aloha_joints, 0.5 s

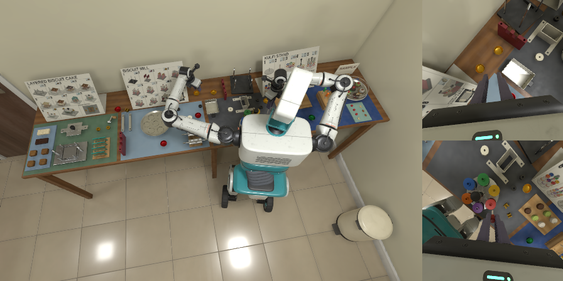R joints 118 18 -94 106 -64 87 37, 353 -19 1030, 0 -1 -100, 76 -64 1, 12. L joints 103 79 -97 91 -81 75 -17, 505 457 964, 33 -18 -93, -47 -88 0, 26. Torso joints 332. Base. Camera -494 247 2175, 45 6 -89, 10 -100 -2
[1.800, 1.387, -1.687, 1.587, -1.413, 1.314, -0.302, 0.20, 2.054, 0.310, -1.645, 1.854, -1.110, 1.525, 0.644, 0.10, 0.332, 0.000, 0.000, 0.000]

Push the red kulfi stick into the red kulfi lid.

[1.800, 1.388, -1.687, 1.587, -1.412, 1.313, -0.303, 0.20, 2.027, 0.283, -1.661, 1.869, -1.140, 1.483, 0.676, 0.00, 0.332, 0.000, 0.000, 0.000]
